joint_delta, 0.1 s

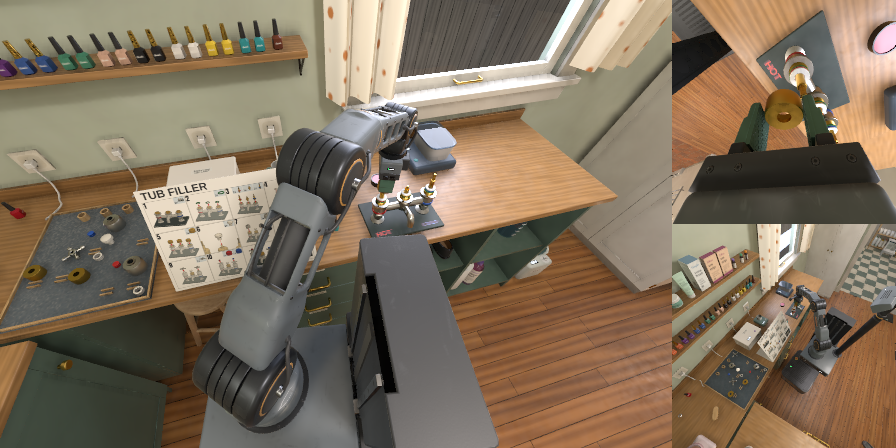R joints 124 41 71 0 68 -113, -257 -460 212, 0 0 -100, -20 -98 0, 44. Torso joints 579. Base. Head -95 52. Camera -66 92 739, -5 -61 -79, -100 9 0

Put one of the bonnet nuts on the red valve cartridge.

R493536444500520507490 B500500500 E501500
